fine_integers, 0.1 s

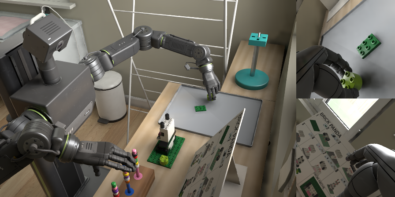R 471 -280 286, 31 14 -94, 85 40 34, 81, tips 13 -10 103, 18 89 104, 3 90 105, -11 90 102, -24 88 86. L 560 395 35, 16 10 -98, -53 85 0, 27, tips 13 -17 105, 20 -57 105, 5 -56 105, -8 -34 55, -18 -33 50. Base. Camera 771 -652 854, -36 70 -61, 91 40 -8
47060,-27967,28592,15713,24637,4325,8060,1255,-1038,10328,1774,8899,10427,331,8962,10528,-1054,8990,10218,-2366,8785,8576,55968,39487,3458,-8101,28439,820,2666,1266,-1710,10450,1995,-5659,10547,533,-5612,10540,-817,-3388,5476,-1809,-3267,4961,0,0,0

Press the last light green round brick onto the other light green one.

47048,-27975,28596,15720,24643,4340,8060,1252,-1034,10329,1776,8898,10428,329,8961,10529,-1056,8989,10218,-2367,8783,8577,55992,39589,5506,-8099,28440,830,1061,1419,-3404,10052,1902,-4910,10349,469,-4852,10244,-817,-3386,5223,-1701,-3266,4762,-17,6,0
